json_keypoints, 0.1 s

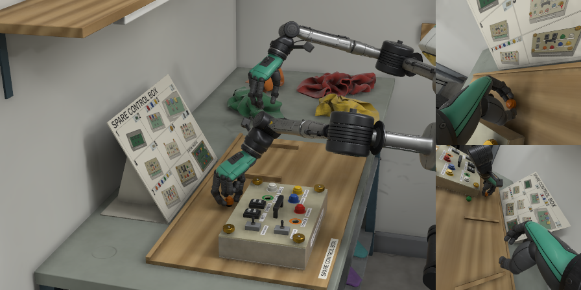R 662 -198 185, 0 -1 -100, 54 84 -1, 37, tips 15 21 124, 23 72 125, 6 73 125, -10 40 66, -21 39 60. L 671 152 34, 0 0 -100, -77 -64 0, 23, tips 15 -28 125, 24 -67 126, 7 -65 126, -10 -40 66, -22 -39 60. Base. Camera 162 1782 898, 29 -88 -38, -95 -31 -2
{"right": {"points": [662.5, -197.6, 304.8, 646.8, -222.2, 185.0, 677.5, -174.6, 184.6], "thumb": [14.9, 21.0, 124.0], "index": [23.5, 72.5, 125.5], "middle": [6.3, 72.8, 125.1], "ring": [-9.8, 40.1, 65.9], "little": [-21.4, 38.9, 59.6]}, "left": {"points": [671.6, 151.8, 154.3, 654.6, 138.4, 34.3, 687.7, 165.7, 34.2], "thumb": [14.9, -28.1, 124.8], "index": [24.0, -66.6, 125.5], "middle": [6.7, -65.3, 125.8], "ring": [-10.2, -39.9, 65.9], "little": [-21.6, -38.8, 59.9]}, "base": [0.0, 0.0, 0.000]}

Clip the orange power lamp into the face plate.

{"right": {"points": [662.2, -197.6, 304.8, 646.7, -222.2, 185.0, 677.4, -174.4, 184.6], "thumb": [15.0, 20.9, 124.0], "index": [23.4, 72.5, 125.5], "middle": [6.3, 73.3, 125.0], "ring": [-10.0, 40.2, 65.7], "little": [-20.9, 39.0, 59.1]}, "left": {"points": [671.7, 151.9, 154.2, 658.4, 141.6, 34.3, 683.9, 162.7, 34.2], "thumb": [14.9, -33.1, 124.8], "index": [24.0, -60.6, 125.5], "middle": [6.7, -59.3, 125.8], "ring": [-10.3, -39.9, 65.8], "little": [-21.1, -39.3, 59.6]}}
